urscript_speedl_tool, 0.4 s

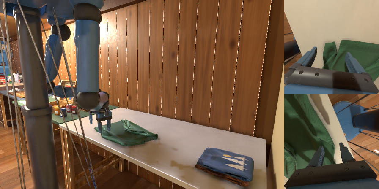R -250 417 998, 0 100 0, -81 0 -59, 50. L -342 416 1172, 0 100 0, 81 0 59, 92. Base. Camera 482, 0 17 98, 100 0 0

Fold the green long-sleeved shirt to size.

speedl(in_tool([-0.003, 0.002, 0.069, 0.02, 0.00, 0.00]), a=5) # right
rq_move(118) # right
speedl(in_tool([0.000, 0.000, 0.069, -0.03, 0.00, 0.00]), a=5) # left
rq_move(5) # left
set_base([0.000, 0.000, 0.000])
